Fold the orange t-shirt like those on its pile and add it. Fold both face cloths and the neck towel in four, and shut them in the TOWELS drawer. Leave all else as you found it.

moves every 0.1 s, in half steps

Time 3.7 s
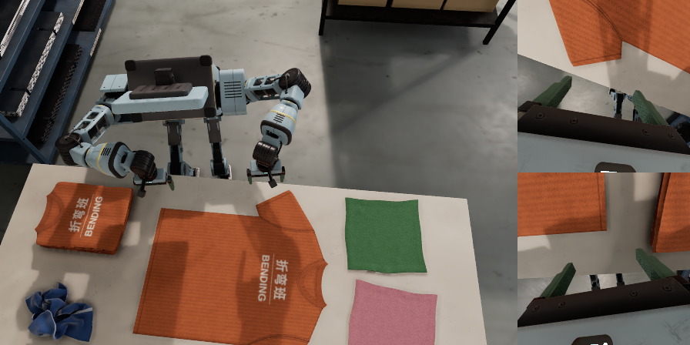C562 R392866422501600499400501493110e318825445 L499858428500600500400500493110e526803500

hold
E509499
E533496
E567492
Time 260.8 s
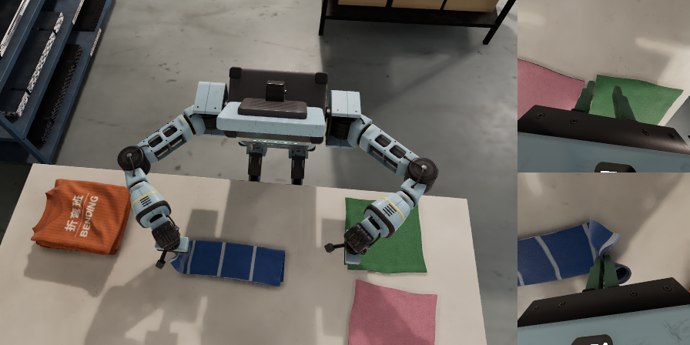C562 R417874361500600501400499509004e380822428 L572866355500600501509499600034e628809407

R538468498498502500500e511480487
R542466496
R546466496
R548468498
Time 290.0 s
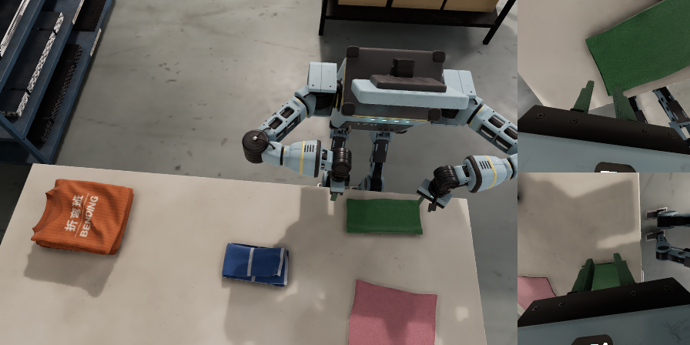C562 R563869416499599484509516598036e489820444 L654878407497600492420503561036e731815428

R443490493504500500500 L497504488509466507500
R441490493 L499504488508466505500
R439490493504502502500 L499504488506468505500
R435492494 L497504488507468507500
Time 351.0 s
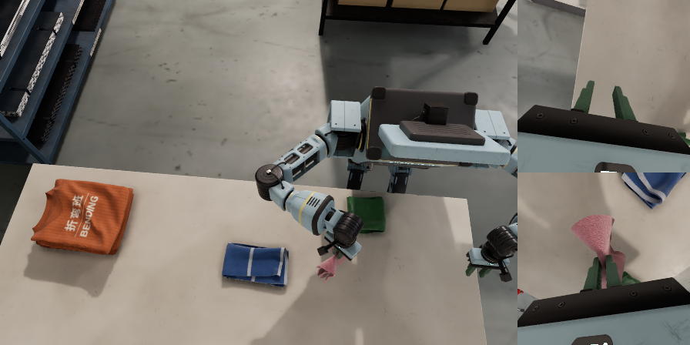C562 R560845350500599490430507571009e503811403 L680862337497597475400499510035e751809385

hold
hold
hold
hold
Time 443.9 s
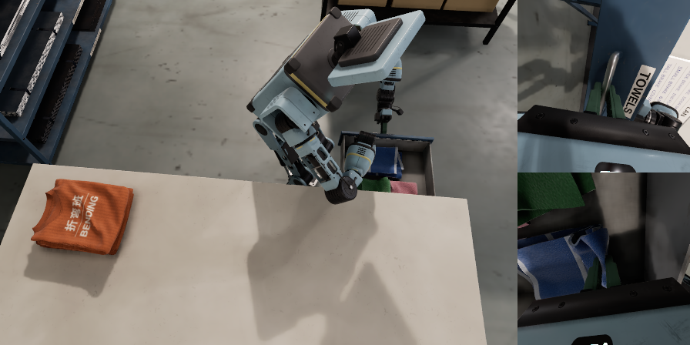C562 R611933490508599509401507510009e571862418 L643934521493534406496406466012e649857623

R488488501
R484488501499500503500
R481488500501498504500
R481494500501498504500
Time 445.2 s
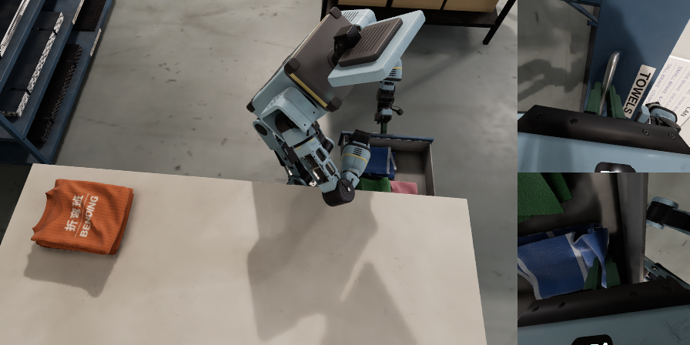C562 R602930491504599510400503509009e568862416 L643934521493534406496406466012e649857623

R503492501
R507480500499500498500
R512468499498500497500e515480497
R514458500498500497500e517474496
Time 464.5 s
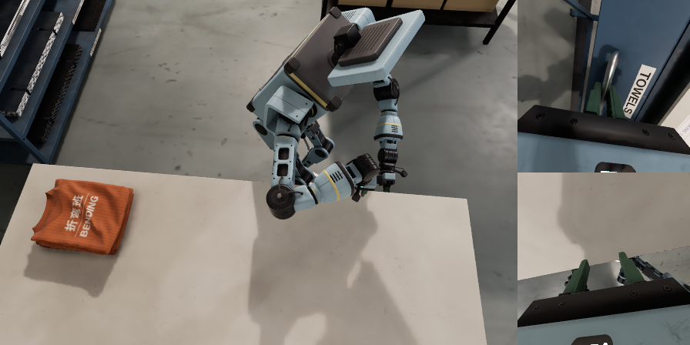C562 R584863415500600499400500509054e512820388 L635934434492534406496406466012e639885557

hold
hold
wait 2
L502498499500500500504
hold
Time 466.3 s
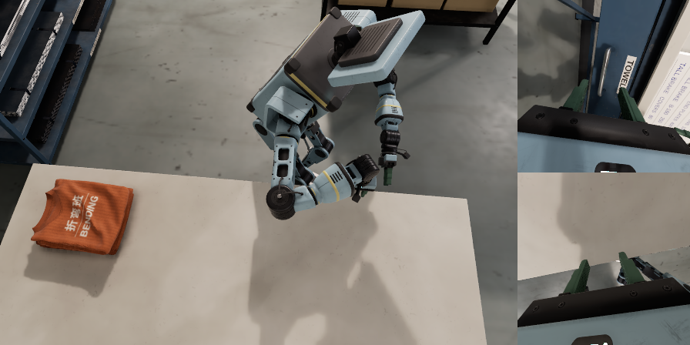C562 R584863414500600499400500509054e512820388 L637925455491538408490408463055e640887582

L508470562506508491504
L509470561506508491500
L508470559506508491503
L510466558506508491500
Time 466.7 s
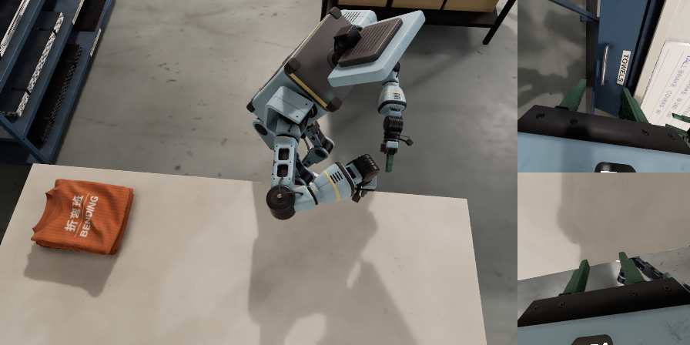C562 R584863414500600499400500509054e512820388 L639919469489543411482411459062e644881595

L513466556508508490503e535450549
L513468552506508491500e533450543
L510472544506506494500
L505478533504504495500
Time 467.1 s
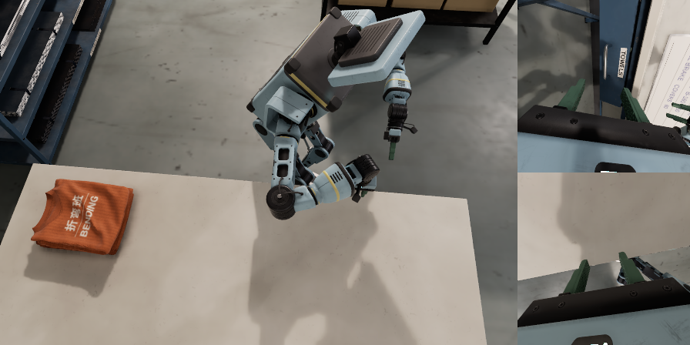C562 R584863415500600499400500509054e512820388 L641912480487548413474414456065e650872604

L504484521502504496500
L502492511
hold
L500500500
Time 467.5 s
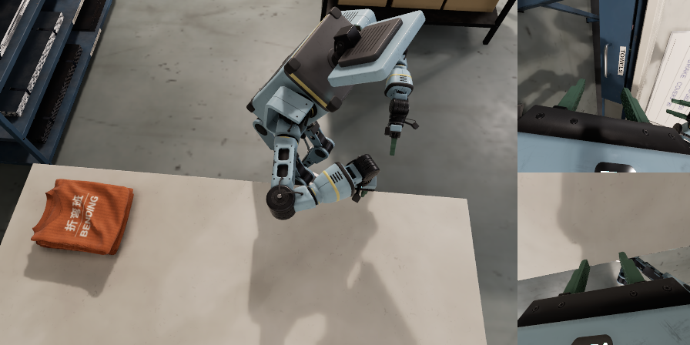C562 R584863414500600499400500509054e512820388 L642910483487550414472415455065e651869607

hold
hold
hold
hold
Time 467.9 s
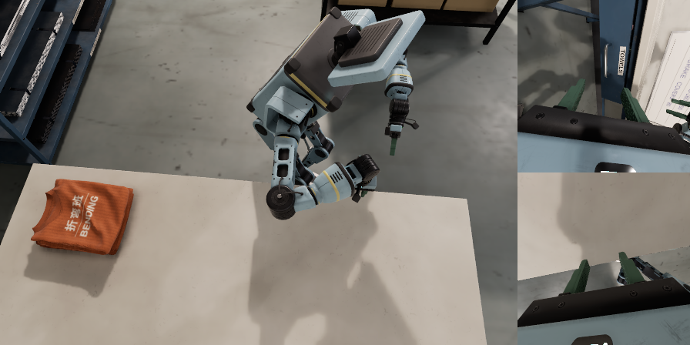C562 R584863415500600499400500509054e512820388 L642910483487550414472415455065e652869607

hold
hold
hold
hold
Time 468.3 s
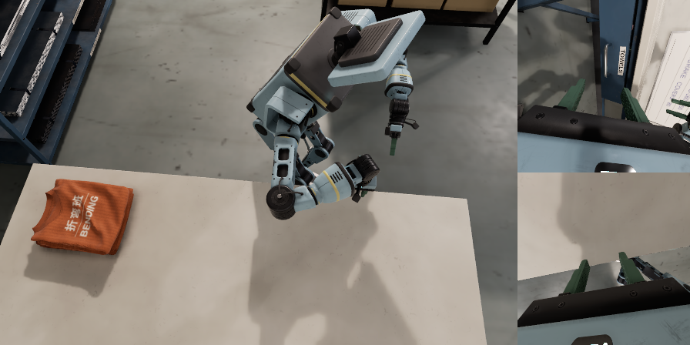C562 R584863415500600499400500509054e512820388 L642910483487550414472415455065e652869607

done
